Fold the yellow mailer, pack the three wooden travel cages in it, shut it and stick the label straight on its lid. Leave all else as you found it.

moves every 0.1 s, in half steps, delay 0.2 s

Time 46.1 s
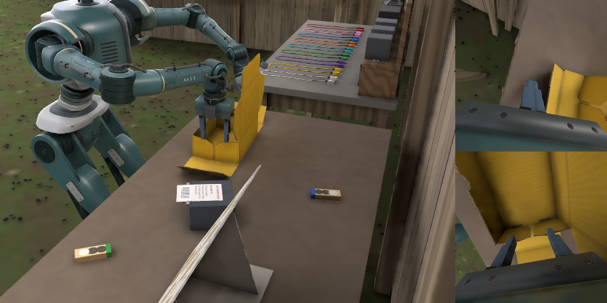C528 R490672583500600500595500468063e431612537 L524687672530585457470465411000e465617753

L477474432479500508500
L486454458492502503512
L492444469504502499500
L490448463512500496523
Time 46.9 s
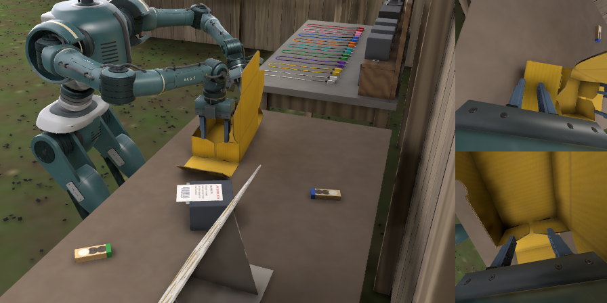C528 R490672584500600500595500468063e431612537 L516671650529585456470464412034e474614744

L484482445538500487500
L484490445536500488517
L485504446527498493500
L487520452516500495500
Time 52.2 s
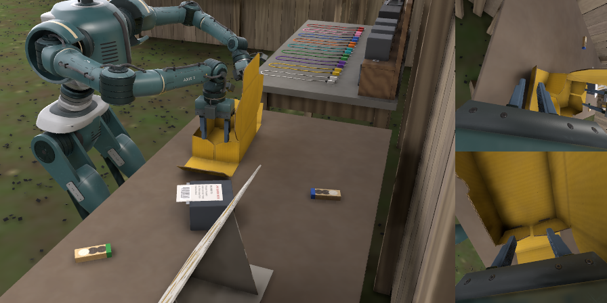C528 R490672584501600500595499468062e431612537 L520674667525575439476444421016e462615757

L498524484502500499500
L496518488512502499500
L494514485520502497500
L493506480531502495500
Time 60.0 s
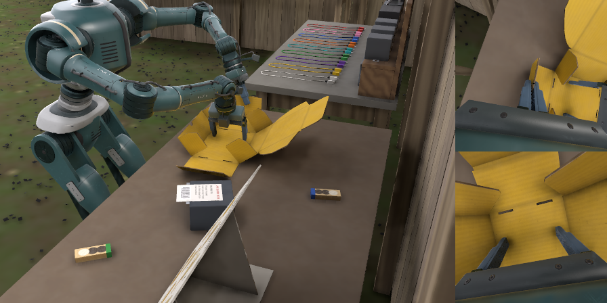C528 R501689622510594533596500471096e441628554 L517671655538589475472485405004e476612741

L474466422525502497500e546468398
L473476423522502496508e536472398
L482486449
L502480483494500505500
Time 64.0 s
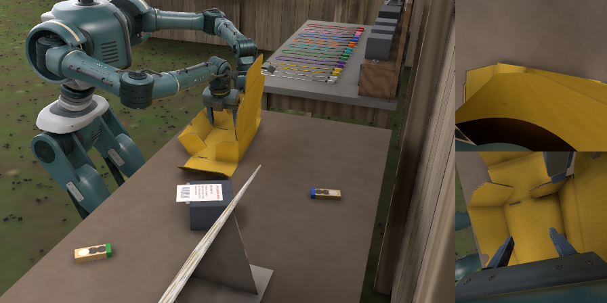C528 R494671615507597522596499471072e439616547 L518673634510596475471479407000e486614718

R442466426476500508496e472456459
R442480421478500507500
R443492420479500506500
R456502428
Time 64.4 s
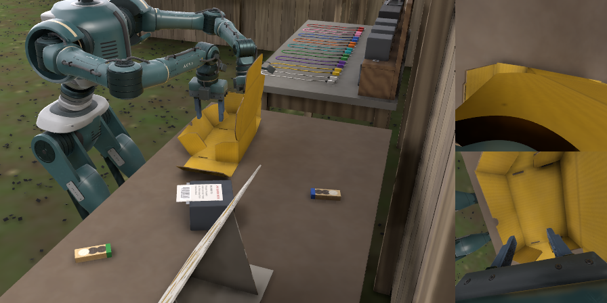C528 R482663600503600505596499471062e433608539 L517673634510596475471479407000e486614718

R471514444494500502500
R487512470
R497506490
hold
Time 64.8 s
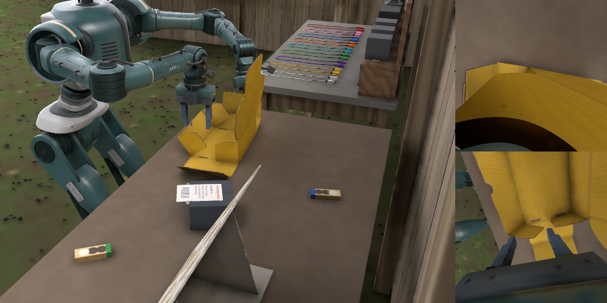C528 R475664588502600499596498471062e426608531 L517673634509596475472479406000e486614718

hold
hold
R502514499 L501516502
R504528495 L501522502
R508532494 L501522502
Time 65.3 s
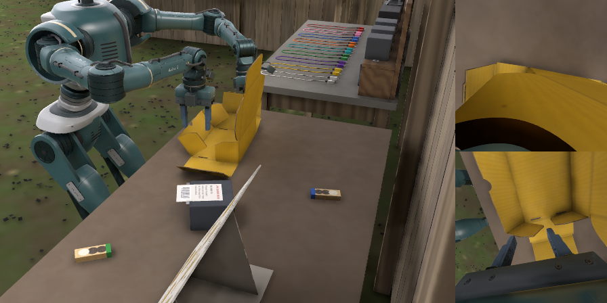C528 R475665588502600499596498471062e426608531 L517673634510596475471479407000e486614718

R511526494
R521516494
R531514492
R537518490
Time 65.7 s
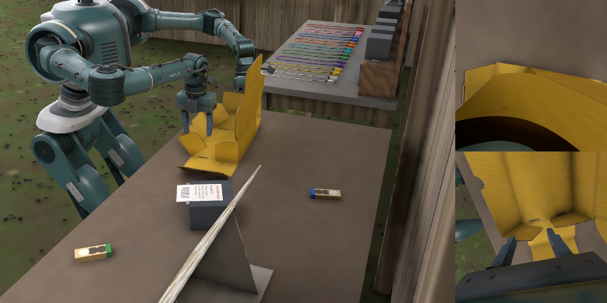C528 R478669587502600499596498471062e426610532 L517673634510596475471478407000e486615718

R536522488e510504510
R534526489e510506510
R532528489500500500500e510506510
R528526491501498502500
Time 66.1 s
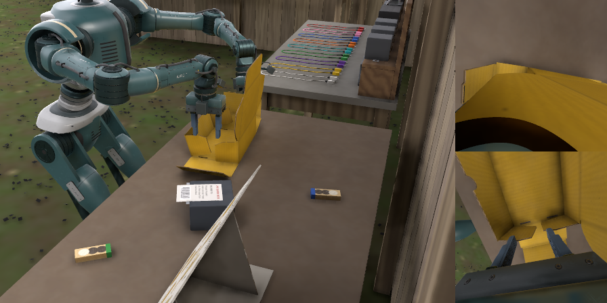C528 R485670584502600499596498471061e429610534 L517673634510596475471478407000e486614718

R525522494500498503500
R516518498
hold
hold
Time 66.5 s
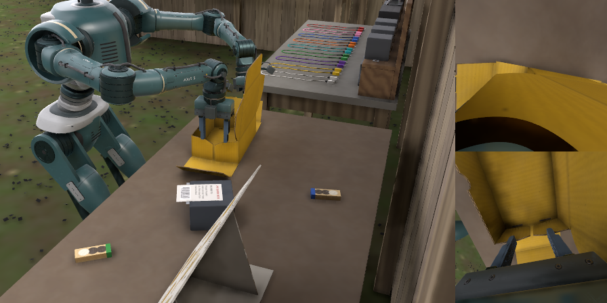C528 R490672583499600500596501472062e432611537 L517673634510596475472478407000e486615718

R506514498 L501496502
R506516498 L501474504
L493476520
L484492539497500500500
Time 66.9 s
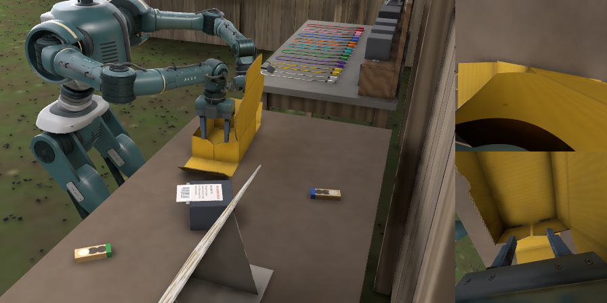C528 R490672583500600499596500472062e432611537 L517671635509597476472479406000e486613718

L480508550
L476516548497498500500
L472544536497498500500e481510542
L470570517497500500500
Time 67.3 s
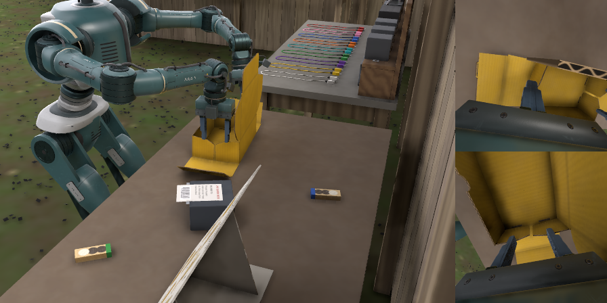C528 R490672583500600499596500472062e432611537 L512671644510596474472478407000e482614729

L473560480
L479528451
L489500458500500500500
L498482484499498496500
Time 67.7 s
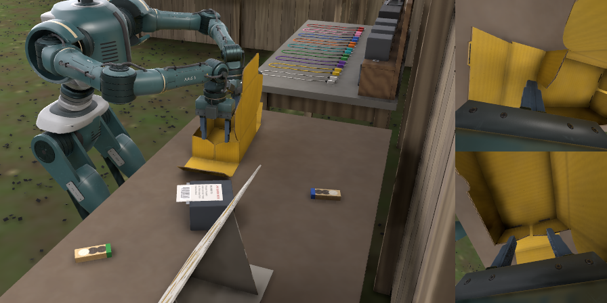C528 R490672583500600499596500472062e432611537 L507681642510596473472476407000e482618729

R502518499501500502500 L514450515499498488500
L527422540500496480500
L541420562500494473500e474460559
L550436575499494471500e464468569
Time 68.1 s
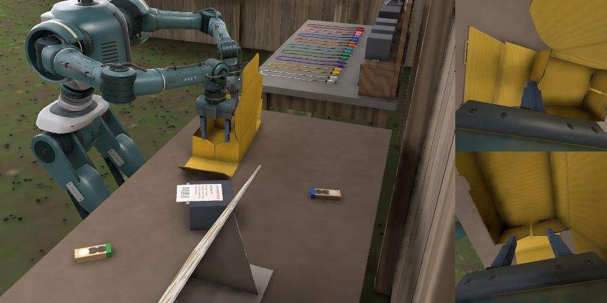C528 R490672583500600500596500472062e432611537 L508671644519594473472478407000e481614732

L552468586496496481500e453488575
L544494589492496489500e446500575
L532514581492498496500
L521522562493500500500
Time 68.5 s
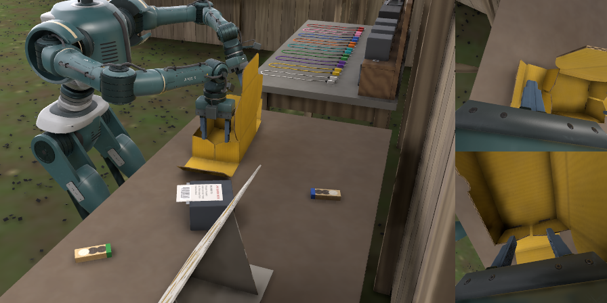C528 R490672583500600500596500472062e432611537 L518662661534589470472479406000e471610747

L515516534
hold
hold
hold
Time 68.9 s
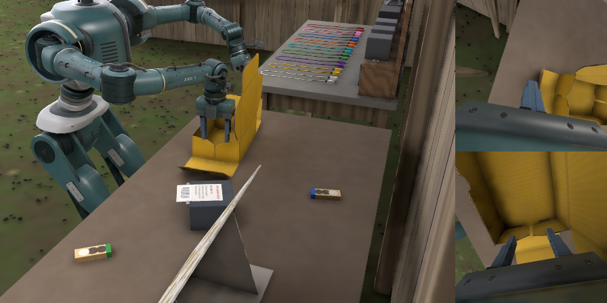C528 R490672583500600500596500472062e432611537 L521665669534588467472476407000e466611753

L502504499
L500510497498500501500
L500542493488500504500
R500520497 L498578484475498506500
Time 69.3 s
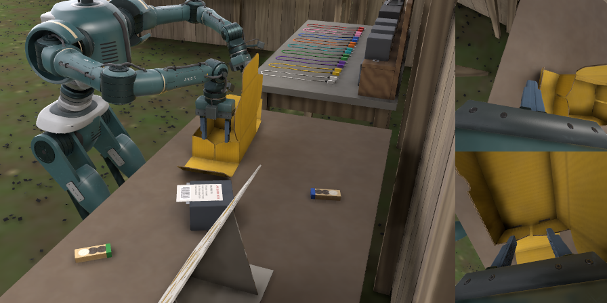C528 R490672583500600500596500472062e432611537 L521666669534588467472475407000e466611753

L494598475469498508500
L492594466469500508500
L490566460478502507500
L490530460486500505500e514514482
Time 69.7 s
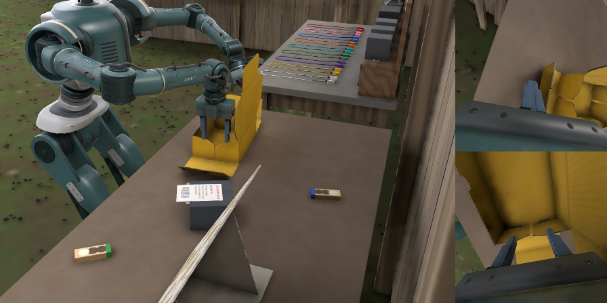C528 R490672583500600500596500472062e431611537 L519683664529581450474456414000e465619753

L492486466e512496489
L494458472500500500512e508488494
L494446472506500498500e511484492
L493450463512500496526e522484479
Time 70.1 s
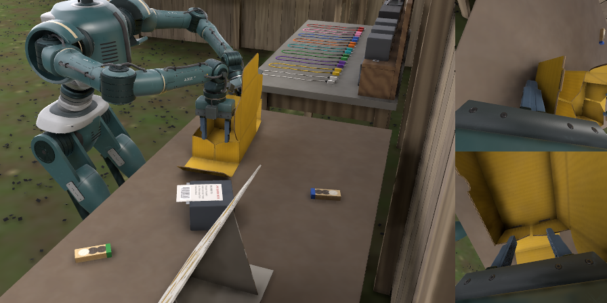C528 R490672583501600500596499472062e431611537 L517683657528579445475450417000e467619751

L487456452521500494500
L485462446531500492524
L485472444536500491500
L485480444538500491520
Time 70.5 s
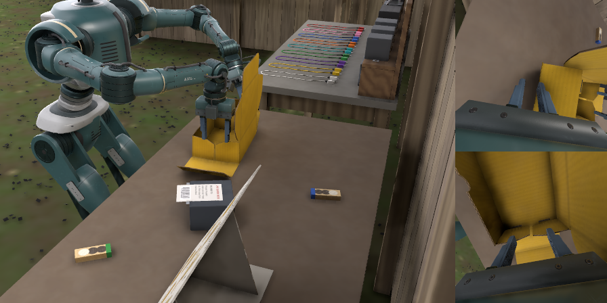C528 R490672583500600500596499472062e431611537 L515673651531583454474461412029e471616747

L484486445538500491500
L484492442537500490517e546478394
L484506445528500491500e534484405
L487522452519500496500
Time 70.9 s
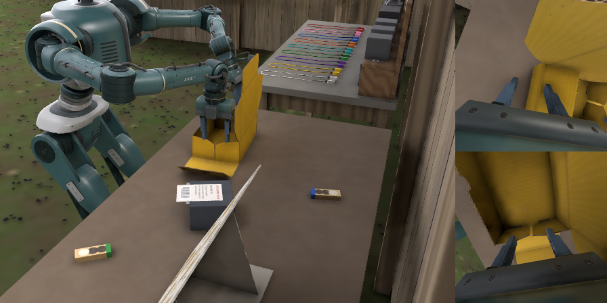C528 R490672583500600500596500472062e431611537 L511668638538590480472491404062e484612724

L494540472509500498497
L499552486503502500486
L502558496
L502556499500500500486
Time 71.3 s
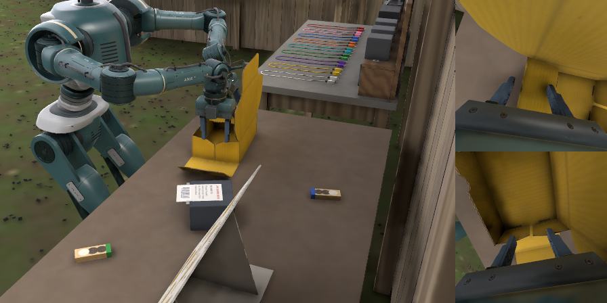C528 R490672583500600500596500472062e431611537 L509675632541591488471500404056e487614713

L504552502
L502546503501500502494
L504538502e499510496
L503532500502500499488
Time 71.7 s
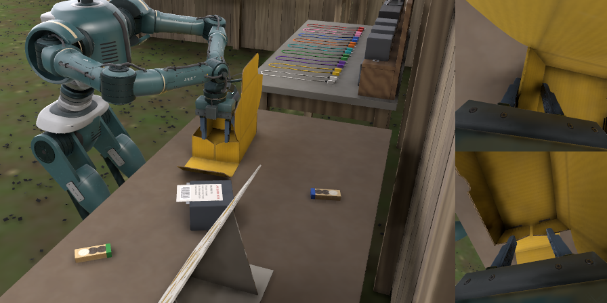C528 R490672583500600500596500472062e431611537 L510684632541591488472500404039e487619712

L505522506
L504520509503500500490
L507516512504502499490
L509514516503502498490
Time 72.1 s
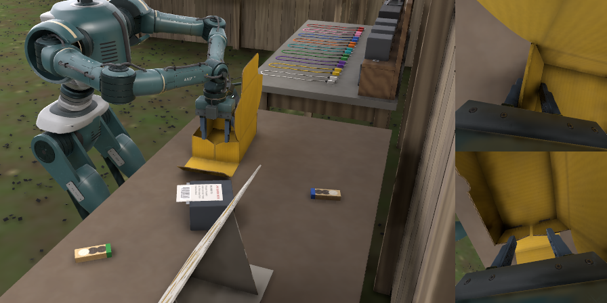C528 R490672583500600500596500472062e432611537 L510687633540591490472501404033e487619711

L508512517503500498490
L510510517505500496490
L509510516505500496490
L510510513502502496490
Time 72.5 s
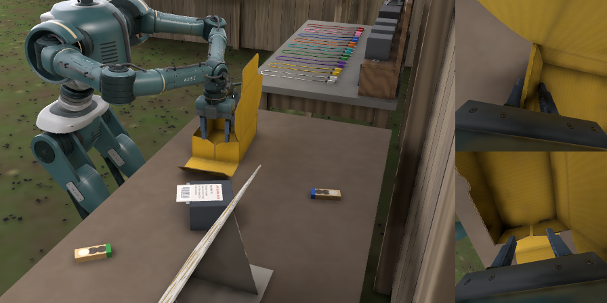C528 R490672583500600500596500472062e432611537 L510687633540591491472503404028e487619712

L508510511502502496490
L508510511502500496490
L507510510502500496490
L506510508502500496490
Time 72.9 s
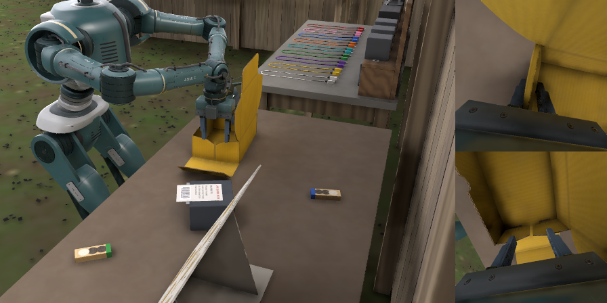C528 R490672583500600500596500472062e432611537 L510687634540591491472503404021e486619712

L506510505504500495491
L506510505505500496491
L505510504505500496492
L505510504503500498493
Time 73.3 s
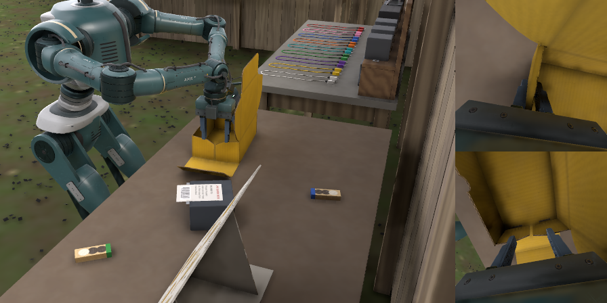C528 R490672583500600500596500472062e432611537 L510687635540591490471503404014e486619713

L504510502503500498493
L504510502505500496494
L504510499505500496494
L504510499505500496495
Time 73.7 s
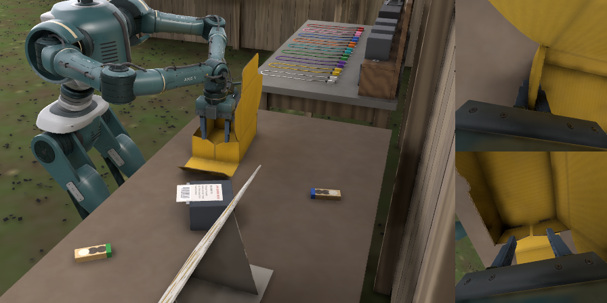C528 R490672583500600500596500472062e432611537 L510687635540591490471502404011e486619714

hold
hold
hold
hold
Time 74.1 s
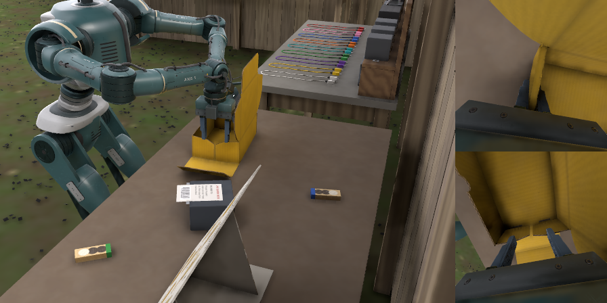C528 R490672583500600500596500472062e432611537 L510687635540591490471502404010e486619714

hold
hold
hold
L503504498
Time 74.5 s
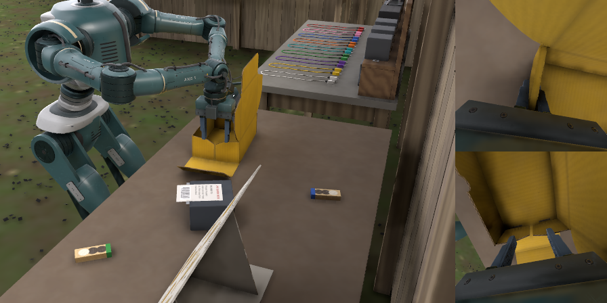C528 R490672583500600500596500472062e432611537 L510687635540591490471502404009e486619714

L503500498
L503496498
L503492498
hold
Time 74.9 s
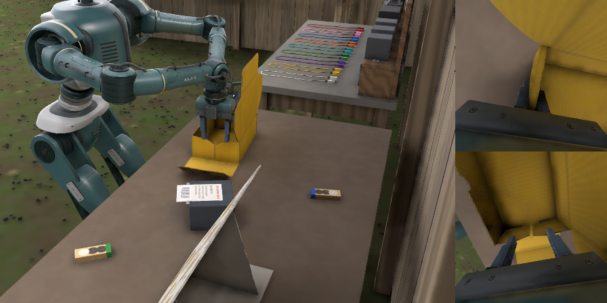C528 R490672583500600500596500472062e432611537 L510687635540591490471502404009e486619714

hold
hold
L505508504503500498510
L506514508503500498505
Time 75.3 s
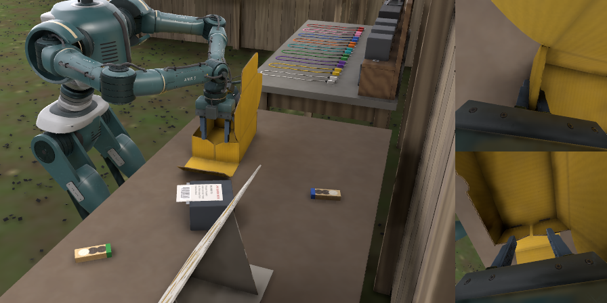C528 R490672583500600500596500471062e431611537 L510686635541591491471503404009e486619714

L507520510
L505522506
L506530511
L507540512
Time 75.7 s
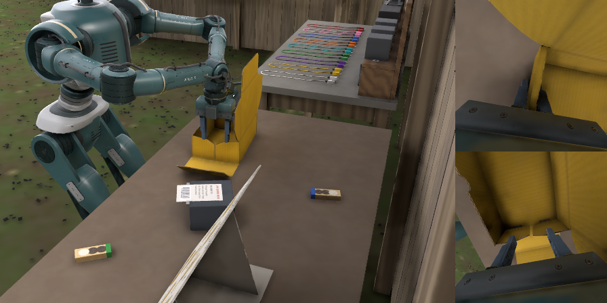C528 R490672584500600500596500472062e432611537 L511687636542591491471504404014e486619714

L508548517
L509554518
L509554518
hold
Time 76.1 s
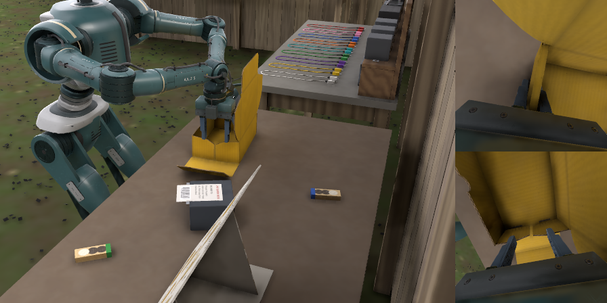C528 R490672583500600500596500471062e432611537 L510688636540591491471504404014e486620714

hold
hold
L513556520e496514508
L514558522e494520509
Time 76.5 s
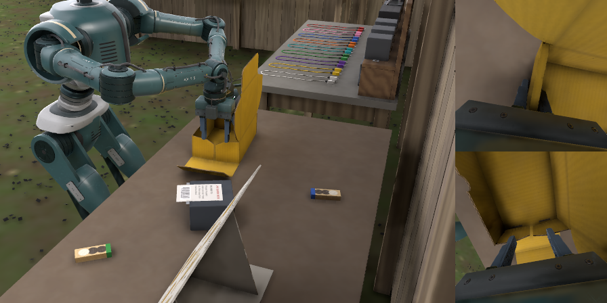C528 R490672583500600500596500471062e432611537 L510688636539592492471504404014e486620714

Le494522509
hold
L514556522
hold
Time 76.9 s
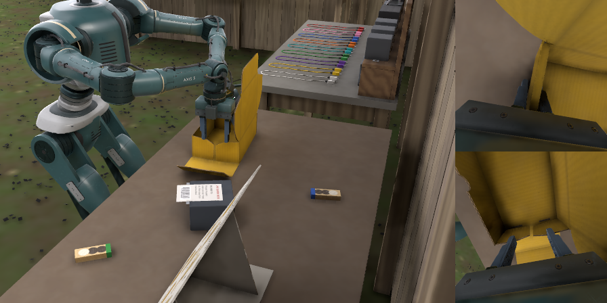C528 R490672583500600500596500471062e432611537 L510689636539592492471504404014e486620713

L514552519500500493510
L510530507495500494500
R502516499499502498487 L508504497491500494516
R498486494498508491500 L507480492
R494458489498518481484 L505456494494500492505
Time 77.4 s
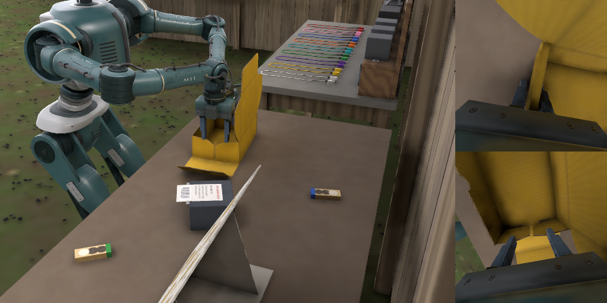C528 R490672583500600500596500471062e431611537 L510688636538592491471502404028e486620714

R493454478504526479500 L502422496e502462509
R489474468512532486497 L496404495499500498518e504448505
R491492462516534491500 L490418473501500504500
R493496460516534491497 L479450448503500510520
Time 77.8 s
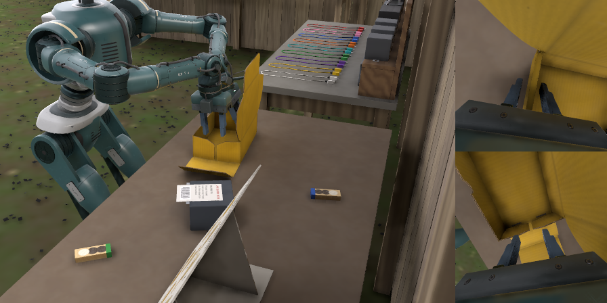C528 R489665580511599501590491458043e424609530 L511676635540591488472500404040e486613716

R490494460516532491500 L476486431504500512500
R491496462516532491497 L476522428504500512504
R491498462516534491500 L487558445503500510500
R491496462516534491500 L499578468e499532461
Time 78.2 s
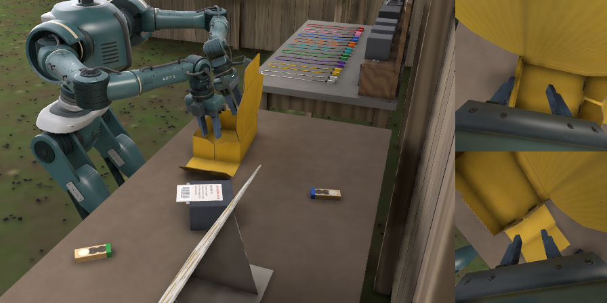C528 R487664572519598509576491436037e414611523 L507668624534594490472500404066e488611702

R490496463516532491500 L505576486500500503500
R491498464516532491497 L504562492
R495502466518532494500 L503552498
R497508472520532497500e466502488 L503546500
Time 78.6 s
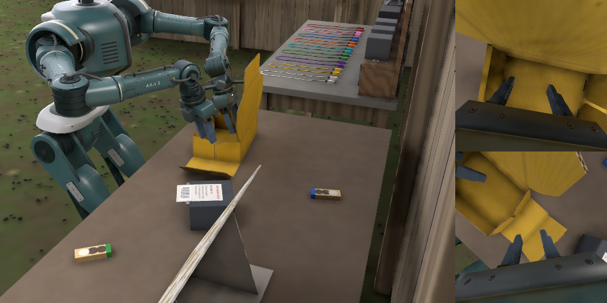C528 R485663564528595514558495418034e403612518 L506682618530595491472500404066e488618696

R499512476523530501500 L502536499
R499512476524530499500 L500528500
R499514476524530499500 L500526500
R499516476523530501497
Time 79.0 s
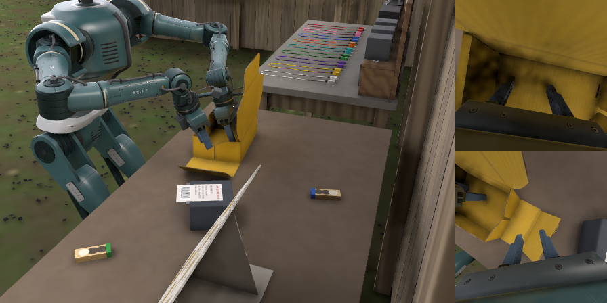C528 R484664558534592521537508408034e396613515 L506689617530595491472500404066e487621696

R502516476523528501500
R502514476524528499500
R502514476524530499500
R502514476523530501500
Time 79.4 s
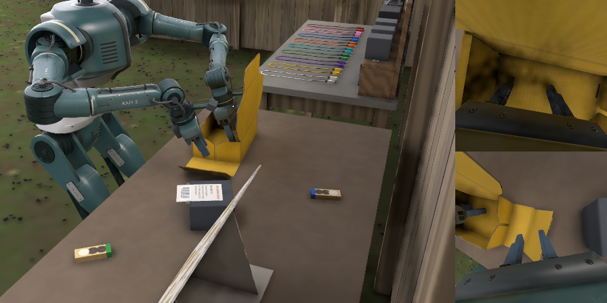C528 R484667553540587529517524404031e390615514 L506689617531595491472500404066e487621696

R501516477523530501500
R501514474523530501500
R501514474524528499500
R501514477523528501500
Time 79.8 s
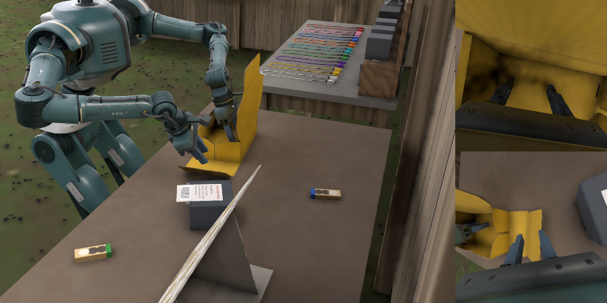C528 R483669548547582534495540409031e384617513 L506689617531595491472500404066e487621696

R501512482520524500500
R501510484516520501500
R502508489
R502504496503504500500
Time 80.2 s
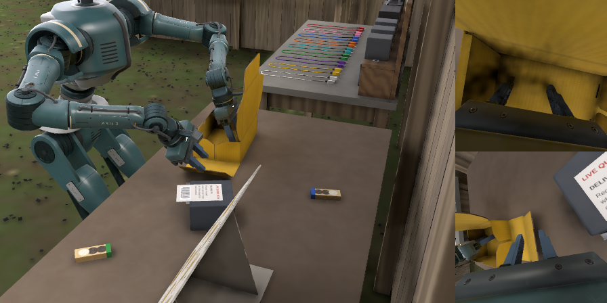C528 R483671544554576536479554418031e380618513 L506689617531595491472500404066e487621696

R504502499
hold
R504508502500498500495
R505534524500496500500 L500530500
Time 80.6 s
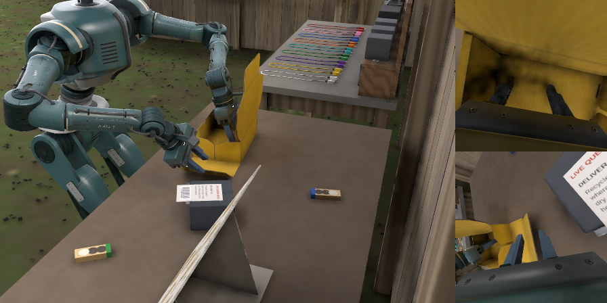C528 R483672543555575536476556421031e380618513 L506689617531595491472500404066e487621696

R509558546501496502482e526516505 L500532500
R512556553e529514506
R516538545500498500482
R513524538
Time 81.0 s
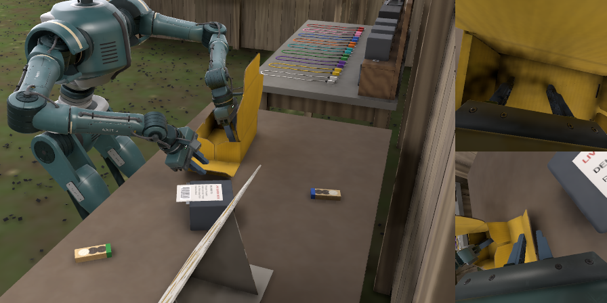C528 R484678548554575537478556420017e382620514 L506689617531595491472500404066e487621696

R509520533497500502500
R507526527486500508500
R506524528477498512500 L499532498501502504500
R506514528472496513500
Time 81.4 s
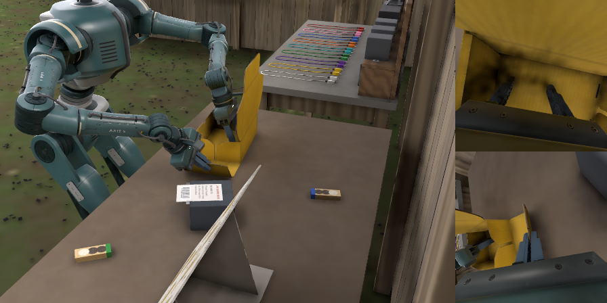C528 R486680555556575535478555419003e387621514 L506689617531595491472500404066e487621696

R506506528472496513500
R507492530474496512500
R508476531475498513500
R511460539477498512500e555478514
